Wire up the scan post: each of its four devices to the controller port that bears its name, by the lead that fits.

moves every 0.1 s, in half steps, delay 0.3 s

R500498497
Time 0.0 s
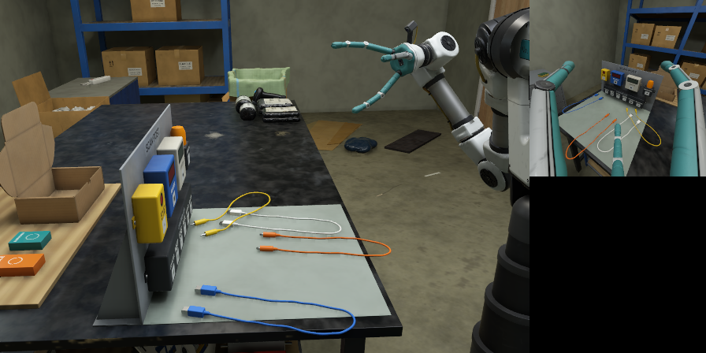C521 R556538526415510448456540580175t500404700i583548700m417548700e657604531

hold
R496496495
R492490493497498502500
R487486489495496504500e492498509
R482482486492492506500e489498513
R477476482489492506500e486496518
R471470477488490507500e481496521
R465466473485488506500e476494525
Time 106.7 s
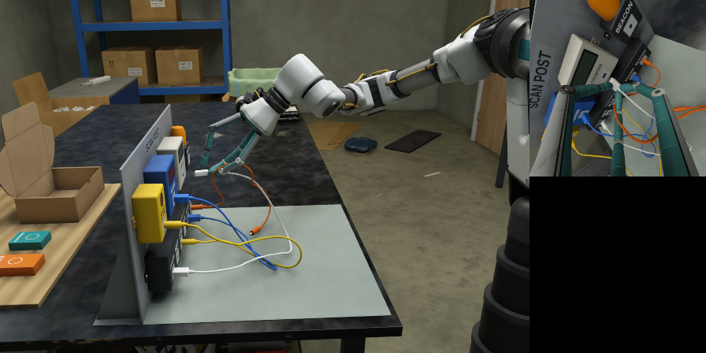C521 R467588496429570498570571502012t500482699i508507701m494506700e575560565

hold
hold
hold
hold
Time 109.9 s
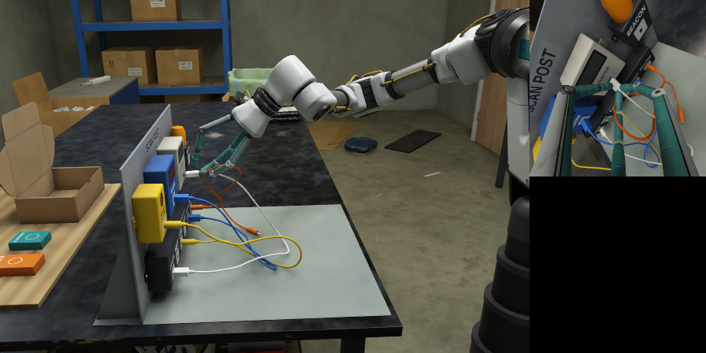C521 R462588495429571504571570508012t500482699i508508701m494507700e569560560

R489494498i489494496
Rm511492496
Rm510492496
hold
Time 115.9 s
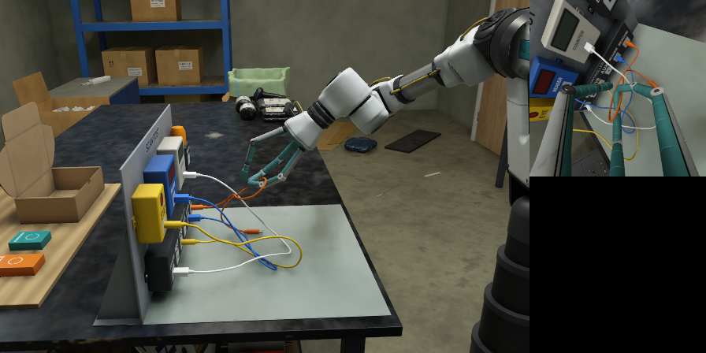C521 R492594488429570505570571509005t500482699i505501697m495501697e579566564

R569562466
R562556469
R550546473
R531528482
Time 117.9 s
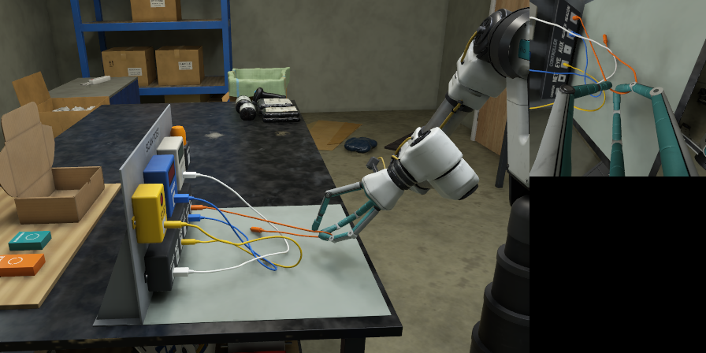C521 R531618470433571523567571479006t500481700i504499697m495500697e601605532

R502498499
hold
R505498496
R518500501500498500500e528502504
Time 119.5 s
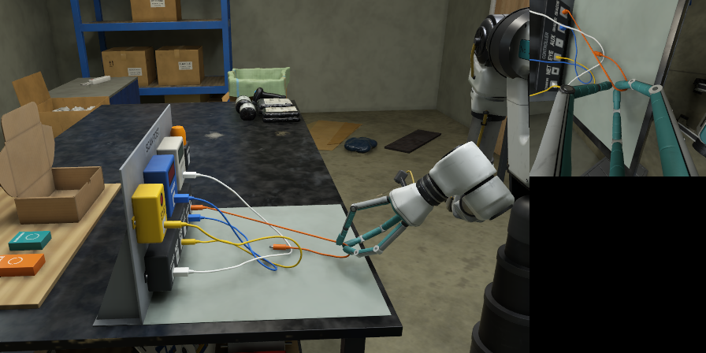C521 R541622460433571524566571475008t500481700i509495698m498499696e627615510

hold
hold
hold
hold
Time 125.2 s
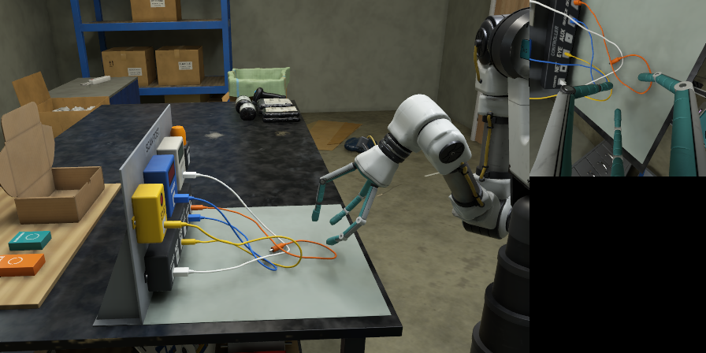C521 R529609467440579513577561483068t500482699i545525699m455526700e628616487

R502500499
Re505494504
Re513488508
Re518478511
Re525472517
Re528464521
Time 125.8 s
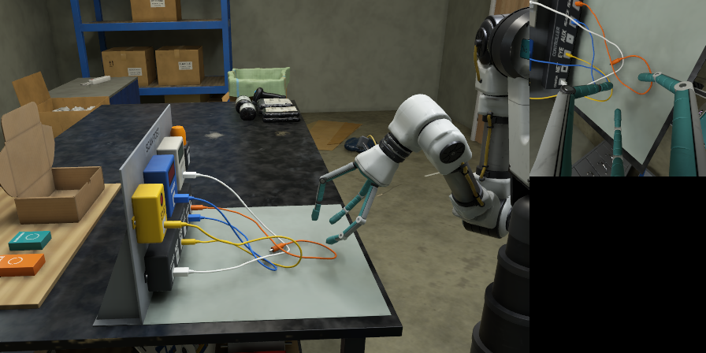C521 R529609467440579513577562483068t500482699i545525699m455526700e629616487

Re532458523
Re533452525
Re533450525
Re532448526
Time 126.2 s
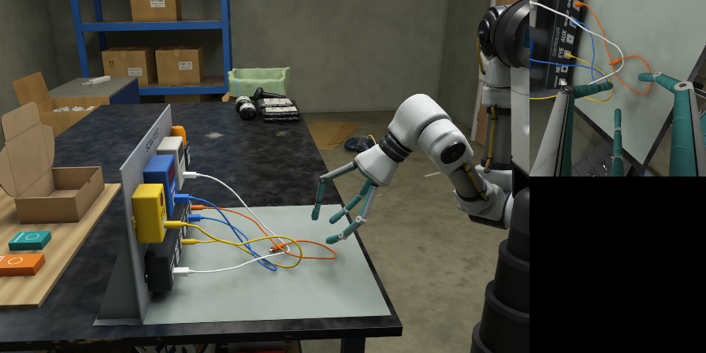C521 R529608467440579513577562483068t500482699i545525699m455526700e632611489

Re529448526
Re528448524
Re525448521
Re524448519
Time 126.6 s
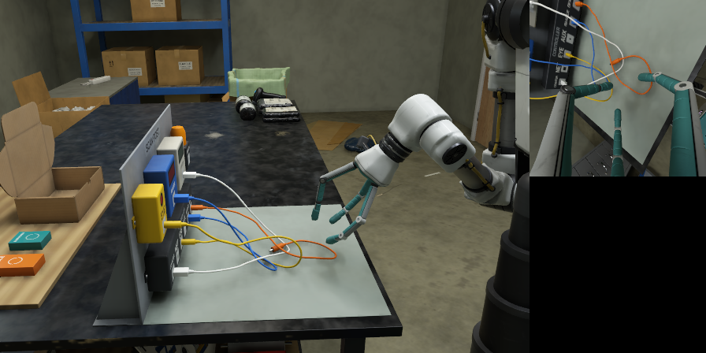C521 R529608467440579513577562483068t500482699i545525699m455526700e637602493

Re520452517
Re516458515
Re512466513
Re510474510
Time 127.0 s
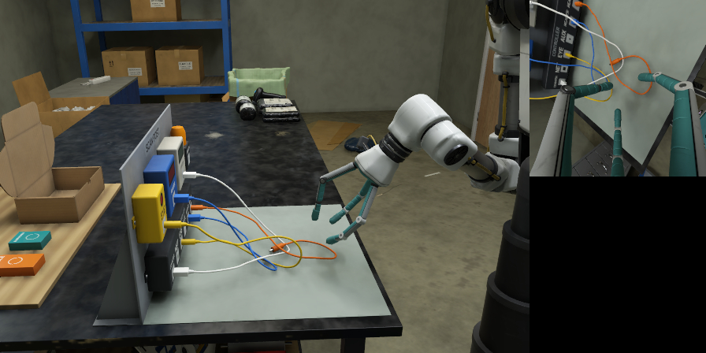C521 R529609467440579513577562483068t500482699i545525699m455526700e642593497

R502496499
R500496497
hold
hold
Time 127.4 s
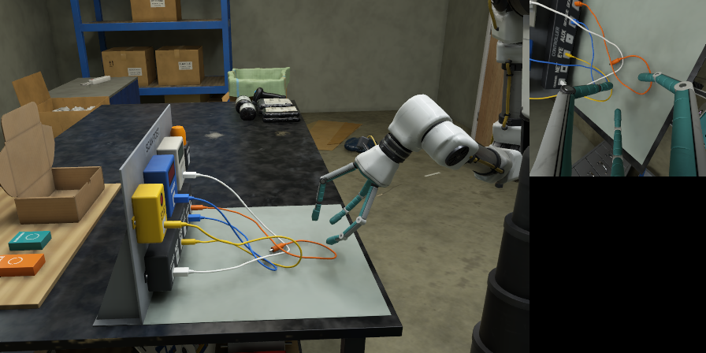C521 R529609467440579513577562483068t500482699i545525699m455526700e644587499

hold
Rt500507501i497499502m503498502
Rt500528502i485494508m514491508
Rt500559495i467487512m530482512
Rt500581477i458482510m539476510
Rt500563475i467486505m530482505
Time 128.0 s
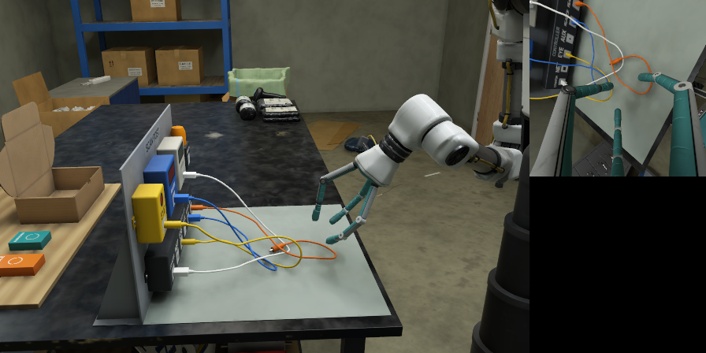C521 R529609467440579513577562483063t500486700i543525701m456525701e645586499

Ri482492501
Rt500508495i492497500m507496500
Rt500500501i493496497m507497498
Rt500484510i496495487m505499488
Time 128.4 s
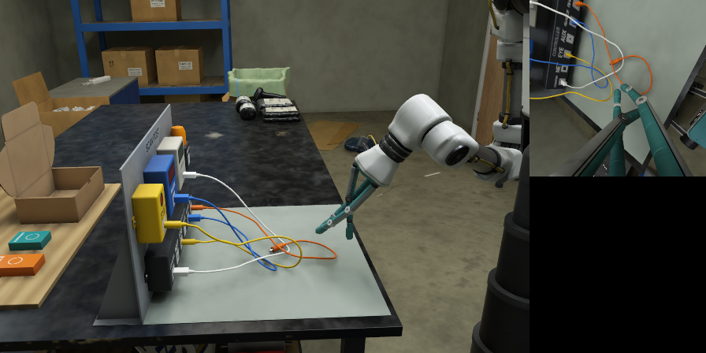C521 R529609467440579513577562483045t500570680i503509713m493503713e645586499

Rt500454520i499493464m504501464
Rt500435520i513500447m489511448
Rt500449511i514501451m484514448
Rt500472504i513503471m482515472
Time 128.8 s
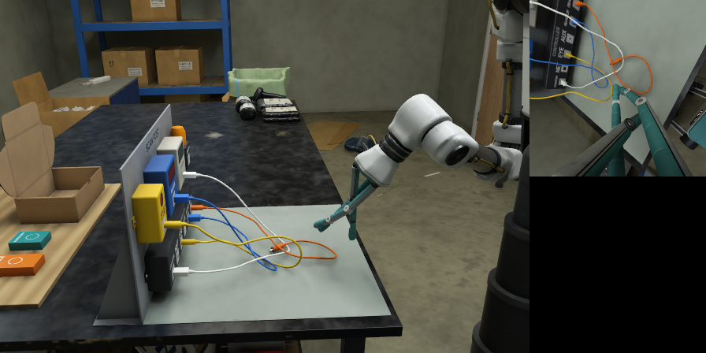C521 R529609467440579513577562483040t500565684i497507707m502494706e645586499

Rt500479507i502504486m495509484
Rt500491501i505502494m497503496
Ri503501494
R498508511500492500500
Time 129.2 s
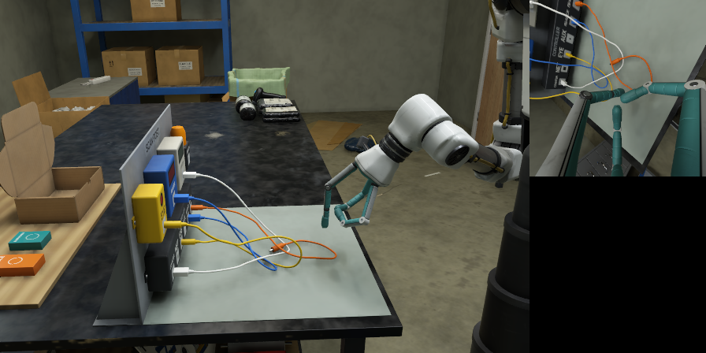C521 R529609467440579513577562483009t500507699i511507653m488507648e644586499

R493526535501480502500
R489542556500468503500
R485548568501460504500
R484556569500460503500e520458639
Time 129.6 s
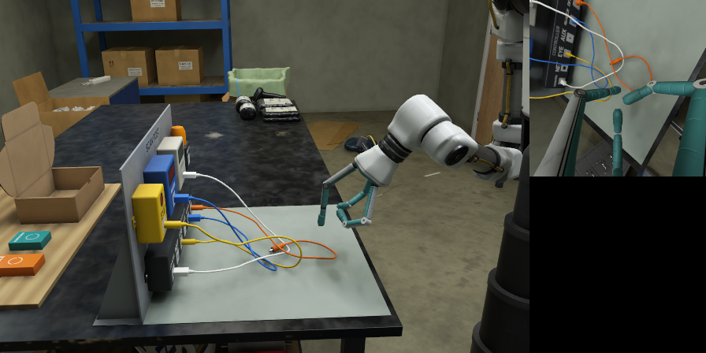C521 R529609468439579512577562485009t500501699i514508646m486508646e645586500

R483566567500464503500
R486570552500476503500
R493564530
R500546510
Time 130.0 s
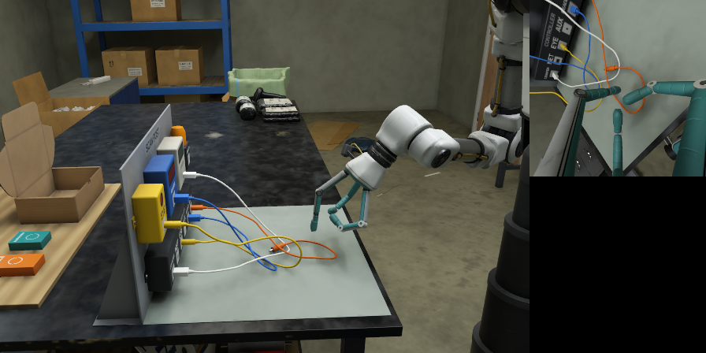C521 R526619479437577498577563503009t500500699i514508646m486508646e648582522

R502524499500498500500
R512508503
R528500514
R545498527e547476527
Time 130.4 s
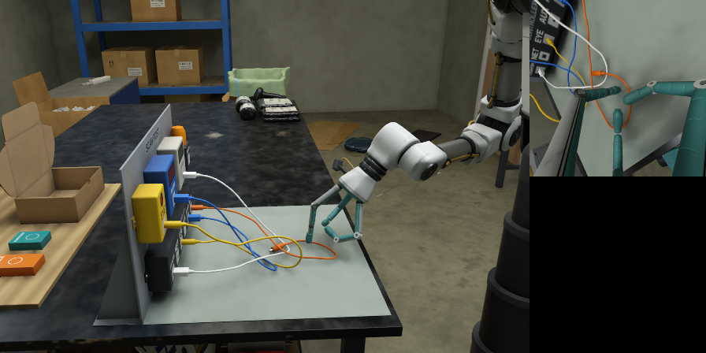C521 R525629484436577493576564509009t500500699i514508646m486508646e649577533

R552496534e555468531
R556498536
R556498536
R551498532
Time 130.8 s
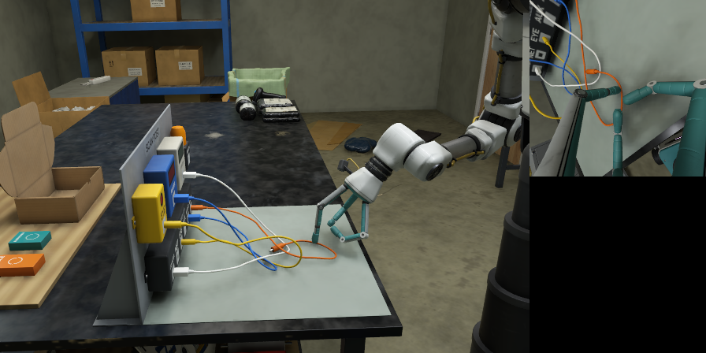C521 R530630487437577492576564509009t500500700i514508646m486508646e653575535

R543498528
R529498519
R516498508
hold
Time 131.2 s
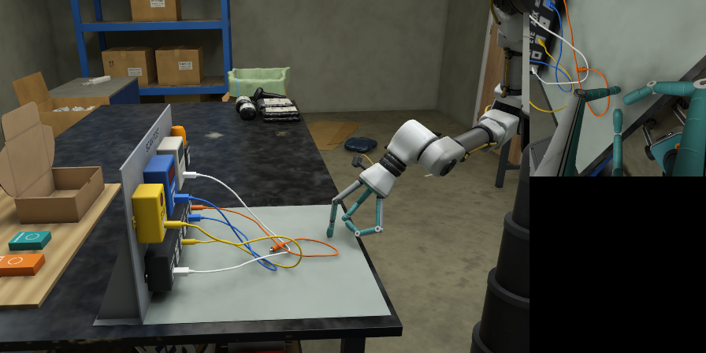C521 R539630494437577492576564509009t500500700i514508646m486508646e663568541

hold
hold
hold
hold
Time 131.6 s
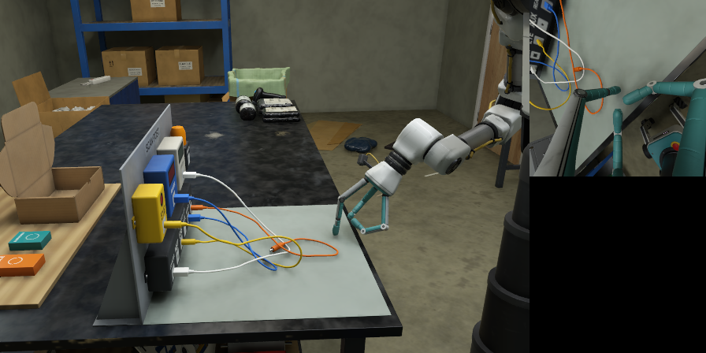C521 R542630495436577492576564509009t500500700i514508646m486508646e667565544

R499500498
hold
hold
R499498498
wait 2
R499496498
R490482493
R478470484e479512495
R456470470e460528482
R440482459e441540471
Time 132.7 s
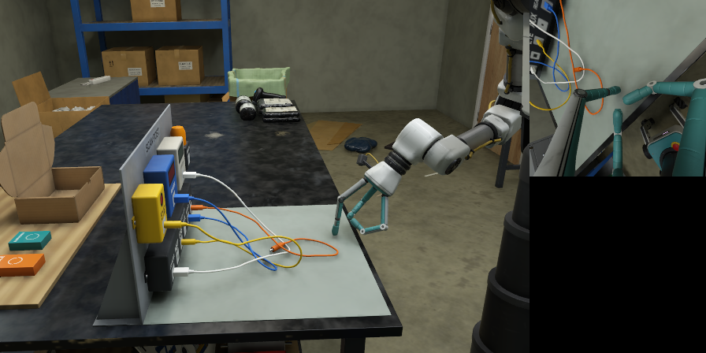C521 R542630495436577492576564509009t500500700i514508646m486508646e666565544

R434500457e434544464
R438516459
R459526471
R480530483
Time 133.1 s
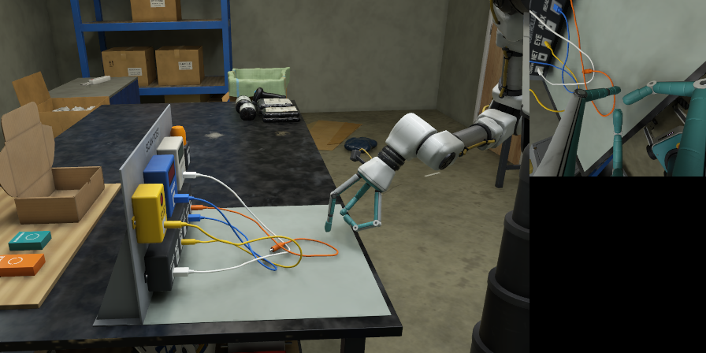C521 R535626492436577492576564509009t500500700i514508646m486508646e660570541

R495522494
hold
R502502499
hold
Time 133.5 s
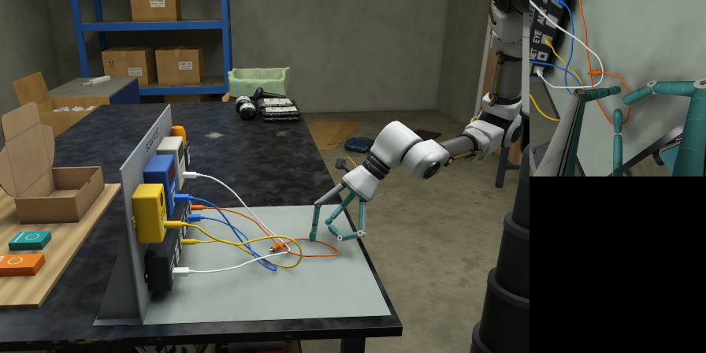C521 R527630486437577493576564509009t500500700i514508646m486508646e652576535

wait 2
R517500510
R533498521
R547498530
R552498534e555464531
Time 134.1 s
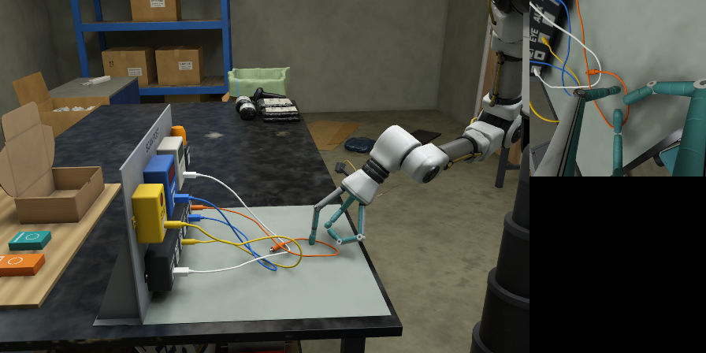C521 R527631486436577492576564509009t500500700i514508646m486508646e652576535

R555498534
R555498534
R548498532
R540498528
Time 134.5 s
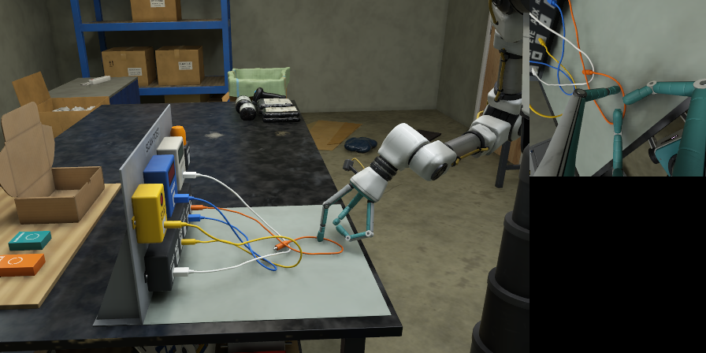C521 R533631491437577492576564509009t500499700i514508646m486508646e658571539

R526498515t500502500
hold
hold
Rt500502499
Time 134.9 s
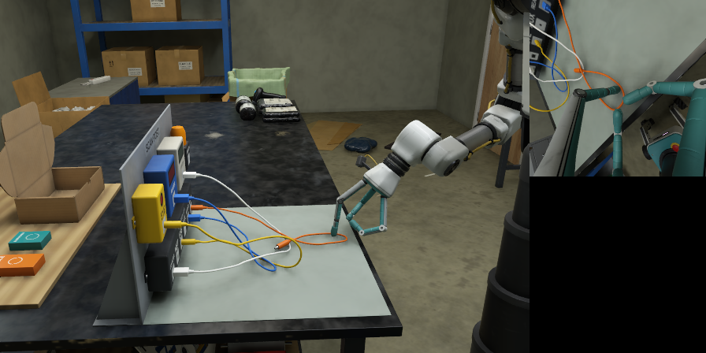C521 R542631497436577492576564509009t500499700i514508646m486508646e667565544

hold
R499500496
R495500474500502500500t500502499
R494500448500504500500e498534450
R489498421500508500500e495550422
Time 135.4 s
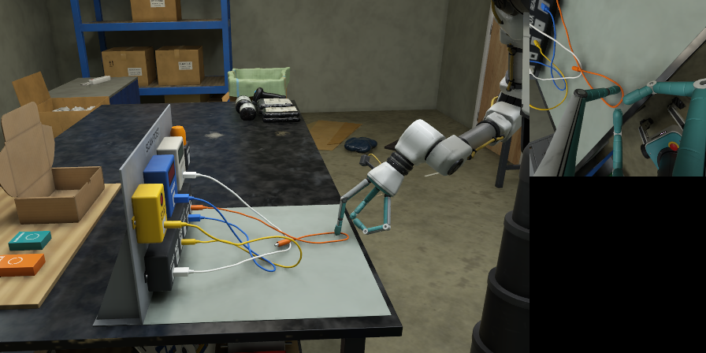C521 R544631498436577492576564509009t500500700i514508646m486508646e668563545

R487498408500510500500e490556406
R482498401500512500500e484554397
R480500403500512500500e480548395
R478500402500512500500e477542395
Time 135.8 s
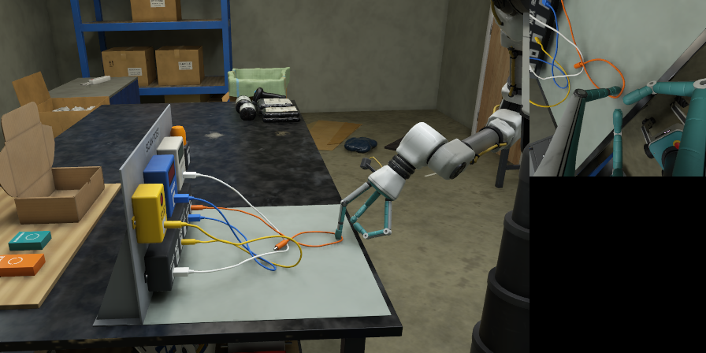C521 R543631491436577494576564508009t500501699i514508646m486508646e668568538

R474500405500512500500e473538396
R470500405500510500500t500501500e467532398
R467500408500510500500t500500501
R469498418500508500500t500499500
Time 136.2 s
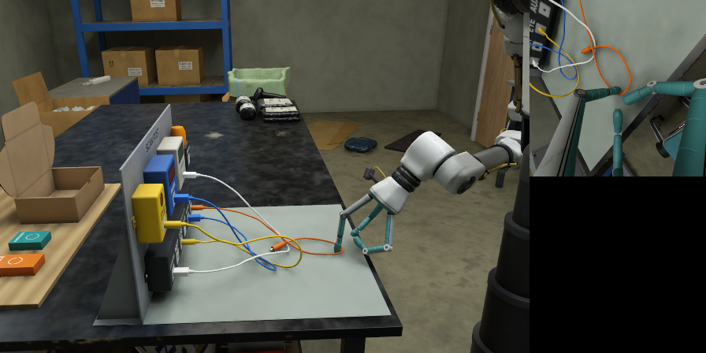C521 R539631474436577498577564502009t500501699i514508646m486508646e664578519

R475498432500506500500t500500499
R484498457t500501499
hold
R498500494
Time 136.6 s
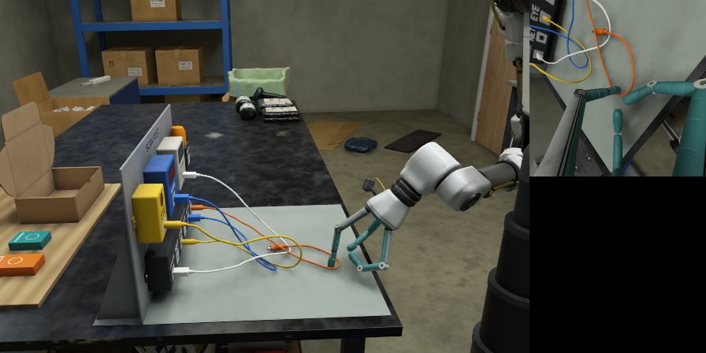C521 R534631459436577503577564497009t500500700i514508646m486508646e658583501

Rt500502500
hold
Rt500503499
hold
